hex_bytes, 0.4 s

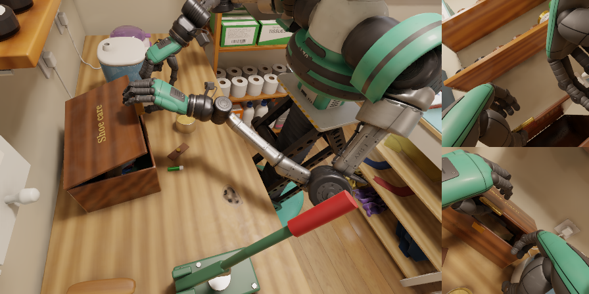R -145 430 587, -7 100 -6, -90 -9 -43, 48, tips 15 16 124, 23 78 125, 7 78 125, -10 40 66, -21 39 60. L -184 398 455, -88 48 0, 48 88 1, 36, tips 15 -21 125, 21 -72 125, 4 -72 125, -13 -73 122, -27 -75 109. Base. Camera 614, 7 78 63, 100 -10 0

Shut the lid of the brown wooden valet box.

80080080080080080081080080080080080080080080080080080080080080080081F9738647E77E67F6A38800800800800800800800800800800800800800800800800800800
